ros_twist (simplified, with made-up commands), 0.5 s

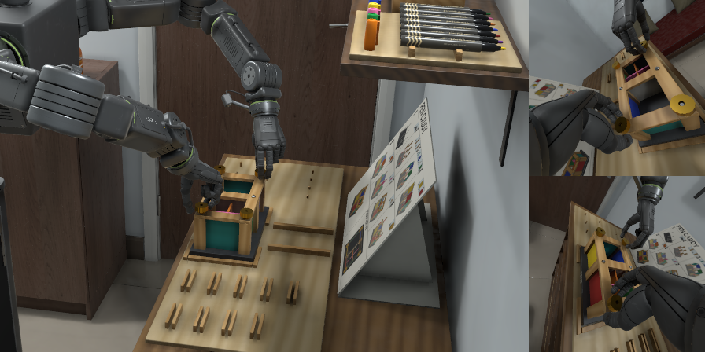R 437 -87 119, -2 -2 -100, 66 75 -3, 31, tips 12 17 104, 20 61 105, 5 61 105, -8 34 51, -18 33 46. L 536 94 121, 0 3 -100, -33 94 2, 29, tips 15 -18 104, 20 -61 105, 5 -59 105, -9 -35 47, -18 -35 43. Base. Camera 726 -1442 868, -11 89 -44, 99 14 4

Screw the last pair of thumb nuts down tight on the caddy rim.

right_twist: {linear: {x: 0.004, y: 0.002, z: 0.003}, angular: {x: 0.01, y: -0.02, z: 0.67}}
right_gripper: {position: 0.031}
right_thumb: {thumb_x: 0.000, thumb_y: 0.000, thumb_z: 0.000}
right_index: {index_x: 0.000, index_y: 0.000, index_z: 0.000}
right_middle: {middle_x: 0.000, middle_y: 0.000, middle_z: 0.000}
right_ring: {ring_x: 0.000, ring_y: 0.000, ring_z: 0.009}
right_little: {little_x: 0.002, little_y: -0.001, little_z: 0.002}
left_twist: {linear: {x: -0.002, y: 0.000, z: 0.000}, angular: {x: 0.01, y: 0.01, z: 0.63}}
left_gripper: {position: 0.032}
left_thumb: {thumb_x: -0.004, thumb_y: 0.001, thumb_z: 0.000}
left_index: {index_x: 0.000, index_y: 0.000, index_z: 0.000}
left_middle: {middle_x: 0.000, middle_y: -0.004, middle_z: 0.000}
left_ring: {ring_x: 0.001, ring_y: 0.004, ring_z: 0.013}
left_little: {little_x: -0.001, little_y: 0.002, little_z: 0.007}
cmd_vel: {linear: {x: 0.000, y: 0.000}, angular: {z: 0.000}}
